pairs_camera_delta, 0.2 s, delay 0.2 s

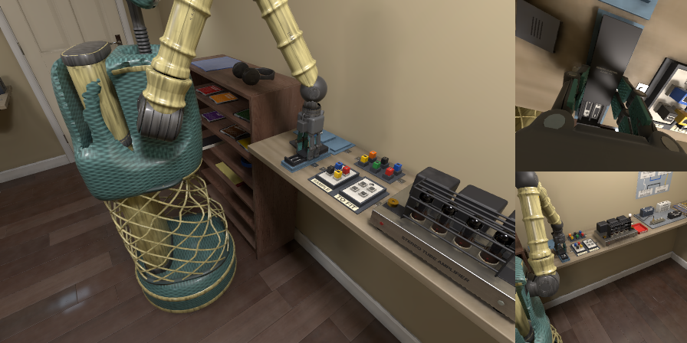R 187 -78 988, 3 81 58, 56 47 -68, 47. Base. Camera 548, -2 -82 -58

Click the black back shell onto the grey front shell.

position x=+0 y=+9 z=+6 rotation rx=+0.1 ry=+0.0 rz=+0.0 grip=-12 | base forward=+0 left=+0 turn_left=+0.0
